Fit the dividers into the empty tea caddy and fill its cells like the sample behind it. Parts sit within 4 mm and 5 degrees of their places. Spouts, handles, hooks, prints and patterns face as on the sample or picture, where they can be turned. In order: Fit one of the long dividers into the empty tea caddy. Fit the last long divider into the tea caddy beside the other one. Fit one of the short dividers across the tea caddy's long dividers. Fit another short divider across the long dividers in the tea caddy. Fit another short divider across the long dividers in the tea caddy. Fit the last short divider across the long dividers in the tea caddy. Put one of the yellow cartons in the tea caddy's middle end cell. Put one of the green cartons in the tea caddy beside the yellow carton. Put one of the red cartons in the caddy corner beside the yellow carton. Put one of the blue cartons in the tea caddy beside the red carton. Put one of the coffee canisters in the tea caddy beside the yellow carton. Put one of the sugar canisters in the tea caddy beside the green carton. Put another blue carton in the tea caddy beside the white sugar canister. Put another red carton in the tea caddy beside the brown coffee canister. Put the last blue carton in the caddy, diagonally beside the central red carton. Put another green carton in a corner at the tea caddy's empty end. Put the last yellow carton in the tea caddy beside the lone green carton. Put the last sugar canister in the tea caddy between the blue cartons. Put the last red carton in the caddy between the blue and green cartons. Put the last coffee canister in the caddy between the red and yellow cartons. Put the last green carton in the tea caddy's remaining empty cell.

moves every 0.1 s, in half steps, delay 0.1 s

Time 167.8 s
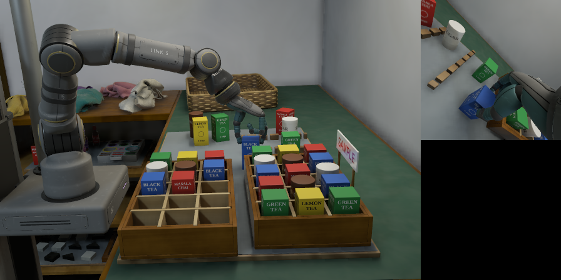C518 R521584502500600500599500483026t512512605i512564605m505536562e420524486

R501470498t500508499i500493499
R498438493i501493499m500500497
R495412481
R487400456500498500500m500500497
R479402432500496500500
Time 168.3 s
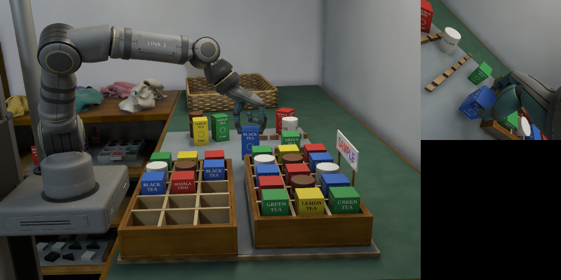C518 R521575501500600500599500483024t512513604i513563605m505537558e418523486

R471418408500494500500
R466436393500494500500t501508499m500501498e468520456
R463456383500494500500
R461472378500494500500
R460488375500494500500
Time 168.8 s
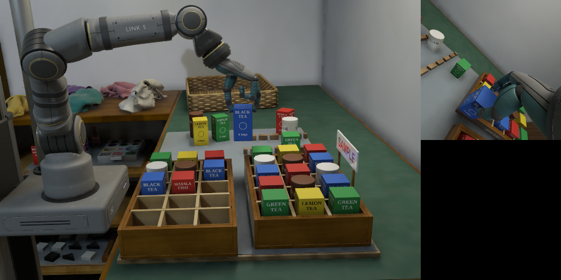C518 R514559482500600500599500487024t513513604i513563605m505537555e411526479

R461502374499494502500
R461512374499492502500
R461520374
R462524376500494500500
R461530378500494500500
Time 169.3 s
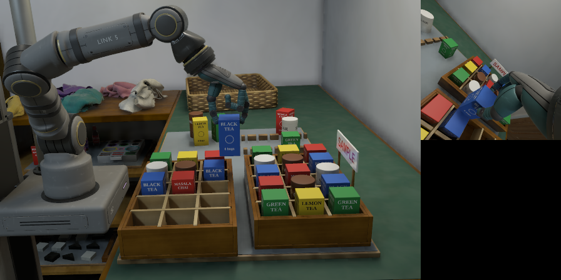C518 R505559455500600500600500492024t513513604i513563605m505538554e405533470

R465534384500494500500
R468540393500494500500
R477538420
R484532451
R491520477
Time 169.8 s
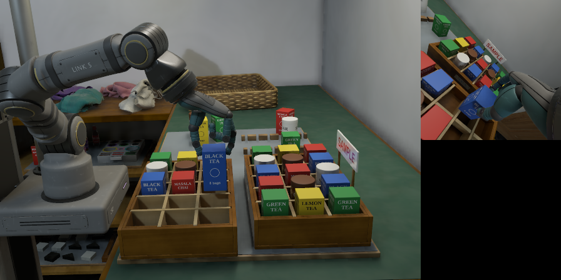C518 R497566431500600501600500497024t513513604i513563605m505538554e404542462

R497508490497500501500
hold
hold
R502500501500500500500
hold
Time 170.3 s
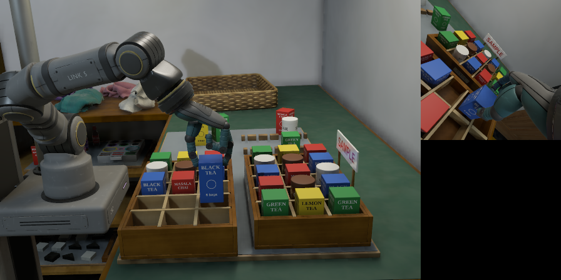C518 R496569428500600500600500497024t513513604i513563605m505538554e404543461

R504508501
R506518502
R506536500e491518490
R504548500
R503554499
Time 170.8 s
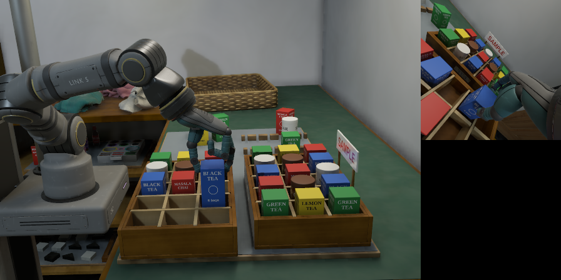C518 R497573428500600500600500497024t513513604i513563605m505538554e403544461

R500550500
R499542502
R499530502t501505499i500495499
R502516501t500502500i500498500
R502506501t500499500i500501500
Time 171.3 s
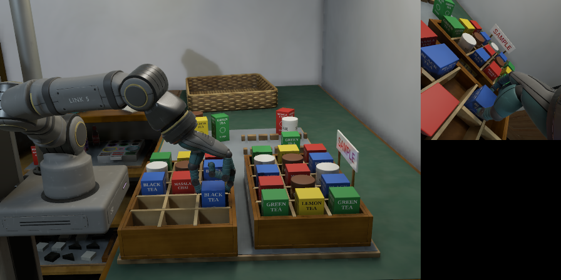C518 R497582428500600500600500497025t513513604i513563605m505538554e401547459

R502502501t500499500i500501500
Rt500498500i500502500
Rt500498500i500503500
Rt500495500i500505500m500500501
Rt500497500m500499504
Ri500503500m500500505
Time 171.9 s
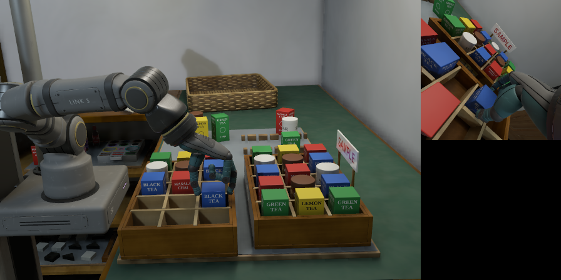C518 R497582428500600500600500497031t513509604i513568605m505537555e401548459

Rm500500505
Ri500501500m500500504
hold
Rm500500502
Rm500500501
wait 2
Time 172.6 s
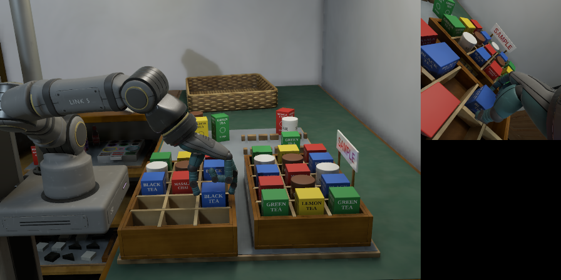C518 R497582428500600500600500497033t513508604i513570605m505537562e401548459

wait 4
R502484505
R503468510i500501500
R510450530
R518442554
R527454587
R536474612
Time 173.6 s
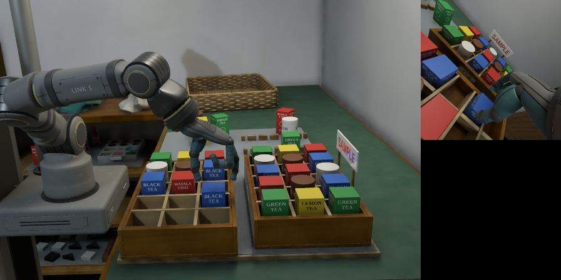C518 R498575432500600500600500497033t513508604i513571605m505537562e402544460

R544492626500502500500
R551502631
R558506629
R563508627e547474529
R568508625
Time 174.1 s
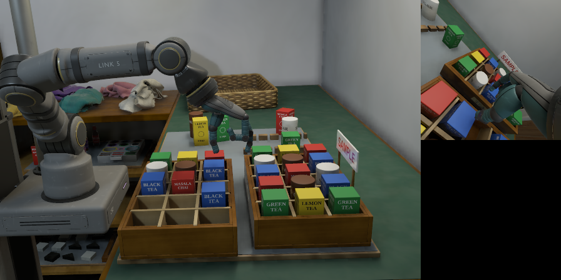C518 R508573458500600499600500496034t513508604i513571605m505537562e405535467

R571508622
R576506619
R580506616
R586506612501502498500
R590508607
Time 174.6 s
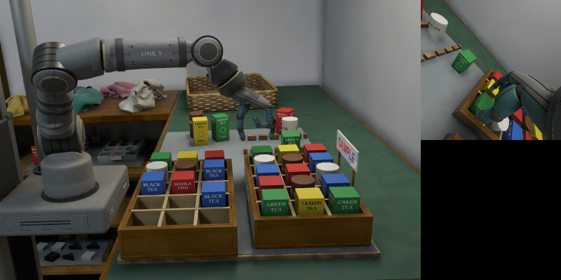C518 R524574484499600500600501496034t513508604i513571605m505537562e420532475

R592508602
R589510592
R570514570
R549516546
R526512523
